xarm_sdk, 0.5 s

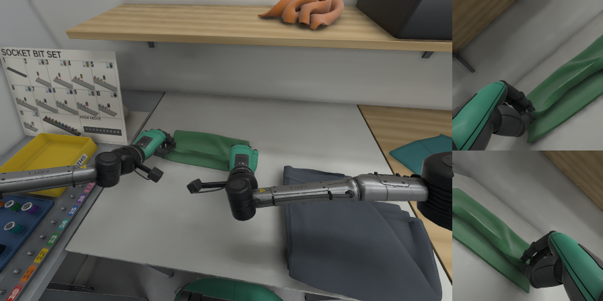R 481 34 826, 46 2 -89, 89 4 46, 0, tips 19 45 122, 23 60 127, 4 51 124, -13 48 122, -28 50 109. L 508 263 827, 46 -9 -89, -87 17 -46, 0, tips 18 -47 122, 22 -59 126, 4 -52 124, -12 -49 122, -28 -50 109. Base. Head 8 42. Camera 139 12 1285, 64 10 -76, 14 -99 -2
right.set_servo_cartesian([481.3, 34.0, 825.8, 152.6, 0.2, 92.6])
right.set_gripper_position(0)
right.move_thumb(18.9, 45.2, 122.0)
right.move_index(22.6, 60.3, 126.8)
right.move_middle(3.6, 51.2, 124.2)
right.move_ring(-12.7, 48.4, 121.8)
right.move_little(-27.5, 50.4, 109.4)
left.set_servo_cartesian([508.4, 262.6, 827.0, -152.3, 0.1, -101.2])
left.set_gripper_position(0)
left.move_thumb(18.0, -47.0, 121.6)
left.move_index(22.2, -58.8, 126.5)
left.move_middle(4.4, -52.3, 124.0)
left.move_ring(-12.3, -48.7, 122.0)
left.move_little(-28.0, -50.4, 109.2)
base.move(0.0, 0.0, 0.0)
head.move(8.0, 42.0)

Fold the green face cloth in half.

right.set_servo_cartesian([483.4, 34.0, 827.6, 152.7, 0.1, 92.6])
right.move_thumb(15.3, 43.3, 122.0)
right.move_index(20.9, 53.9, 123.9)
right.move_middle(4.1, 55.3, 124.7)
right.move_ring(-12.7, 56.4, 121.8)
right.move_little(-28.0, 57.0, 109.4)
left.set_servo_cartesian([510.0, 262.8, 828.3, -152.3, 0.1, -101.2])
left.move_thumb(15.6, -42.8, 122.1)
left.move_index(20.5, -53.8, 124.5)
left.move_middle(4.3, -56.3, 124.6)
left.move_ring(-12.3, -56.7, 122.0)
left.move_little(-28.0, -57.1, 109.2)
base.move(0.1, -0.1, 0.0)
head.move(7.9, 42.0)
